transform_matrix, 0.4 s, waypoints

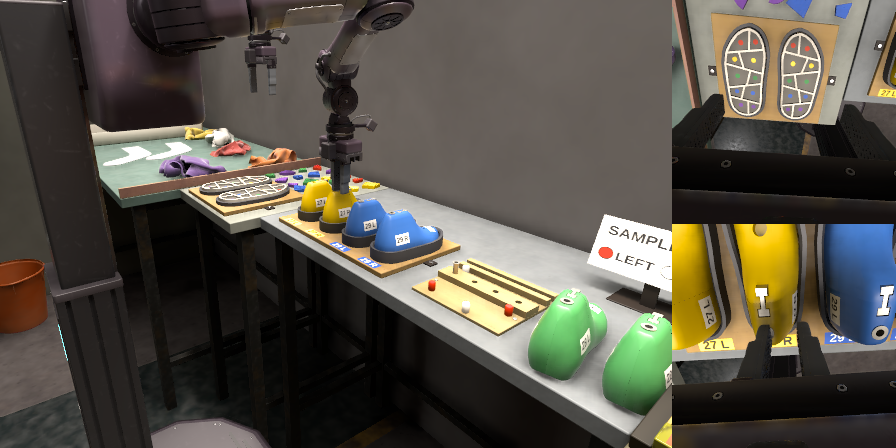R 459 -64 124, 1 2 -100, 1 -100 -2, 24. L 480 358 328, 0 0 -100, 0 -100 0, 110. Base. Camera -177 -926 430, 55 76 -35, 81 -59 0
right matrix: 1.000 0.013 0.010 0.459 0.013 -1.000 0.015 -0.064 0.011 -0.015 -1.000 0.124; gripper: 0.024
left matrix: 1.000 0.000 0.000 0.480 0.000 -1.000 0.001 0.358 0.000 -0.001 -1.000 0.328; gripper: 0.110
base: 0.000 0.000 0.000

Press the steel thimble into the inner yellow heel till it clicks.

right matrix: 1.000 0.012 0.004 0.459 0.012 -1.000 0.002 -0.066 0.004 -0.002 -1.000 0.125
left matrix: 1.000 0.000 -0.001 0.483 0.000 -1.000 0.000 0.359 -0.001 0.000 -1.000 0.327
